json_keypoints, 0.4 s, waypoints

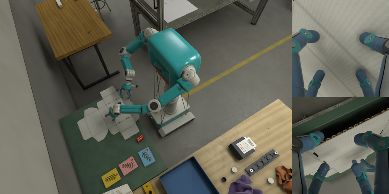R 461 -49 65, 55 32 -77, 67 39 63, 60, tips 0 -39 124, 35 0 123, 0 35 123, -35 0 123. L 637 38 32, 29 -41 -87, -93 8 -35, 77, tips 0 44 122, 47 0 123, 0 -47 123, -45 0 123. Base. Camera 593 815 1396, -18 -48 -86, -87 49 -9
{"right": {"points": [395.1, -87.7, 157.6, 433.7, -64.5, 39.4, 487.4, -33.2, 90.3], "thumb": [0.0, -39.2, 123.7], "index": [34.7, 0.0, 123.3], "middle": [0.0, 34.7, 123.3], "ring": [-34.7, 0.0, 123.3]}, "left": {"points": [602.7, 87.2, 135.4, 592.3, 42.3, 14.5, 682.7, 34.2, 48.6], "thumb": [0.0, 43.7, 122.3], "index": [46.6, 0.0, 123.3], "middle": [0.0, -46.6, 123.4], "ring": [-45.3, 0.0, 123.3]}, "base": [0.0, 0.0, 0.000]}

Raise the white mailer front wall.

{"right": {"points": [453.3, -84.5, 188.4, 492.4, -60.9, 73.0, 536.4, -35.3, 110.6], "thumb": [0.0, -30.1, 121.8], "index": [35.0, 0.0, 123.3], "middle": [0.0, 35.0, 123.3], "ring": [-35.0, 0.0, 123.3]}, "left": {"points": [601.8, 91.4, 120.4, 582.6, 48.1, -4.0, 690.2, 37.9, 36.4], "thumb": [0.0, 61.7, 122.4], "index": [46.4, 0.0, 123.3], "middle": [0.0, -46.4, 123.3], "ring": [-59.4, 0.0, 122.3]}, "base": [0.1, 0.0, 0.000]}
